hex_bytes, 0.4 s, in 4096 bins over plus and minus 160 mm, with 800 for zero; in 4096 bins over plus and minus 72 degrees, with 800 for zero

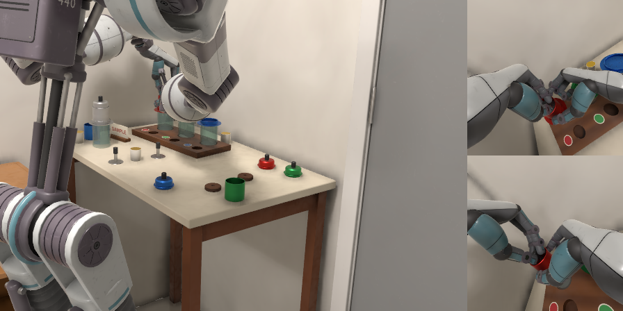R -215 465 2064, -58 37 72, 78 1 62, 30, tips 21 21 153, 22 88 155, 9 56 79. L -224 425 2065, -2 100 0, -80 -1 -59, 1, tips 22 -47 152, 34 -69 154, 8 -68 153. Base. Camera 581, 1 30 95, 100 -4 0

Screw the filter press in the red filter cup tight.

800800800800800800DE78008008008008008008008008007E37EF801800800BA0FFF800800800800800800800800800800800800
